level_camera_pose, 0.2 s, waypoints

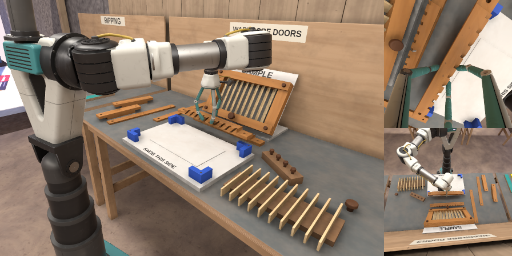R 81 443 1053, 1 100 1, -73 1 -68, 50, tips 0 -33 201, 25 16 201, -26 17 201. Base. Camera 549, 0 42 91, 100 0 0
R520611513501600501427501432050t500500500i500500500m500500500 B500500500

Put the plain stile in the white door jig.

R512613508499600500428500431034t500506499i499495500m500496500
